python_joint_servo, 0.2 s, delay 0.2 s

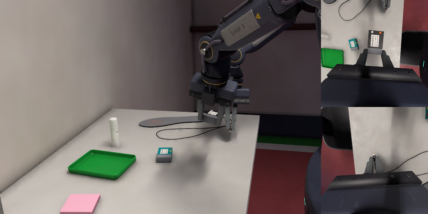R joints 27 25 32 111 -25 52 -80, 410 -190 813, -2 23 -97, 99 16 2, 7. L joints -31 22 -2 106 -6 43 118, 428 0 907, 19 -34 -92, -98 2 -20, 41. Torso joints 386. Camera 197 892 1241, 37 -88 -31, -93 -37 -6
right.servo_j([0.472, 0.430, 0.566, 1.945, -0.441, 0.902, -1.391])
right.gripper.move(0.007)
left.servo_j([-0.533, 0.375, -0.038, 1.856, -0.111, 0.747, 2.061])
left.gripper.move(0.041)
torso.move(0.386)

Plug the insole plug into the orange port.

right.servo_j([0.436, 0.273, 0.644, 1.973, -0.305, 0.852, -1.288])
right.gripper.move(0.000)
left.servo_j([-0.533, 0.375, -0.037, 1.856, -0.110, 0.747, 2.060])
left.gripper.move(0.031)
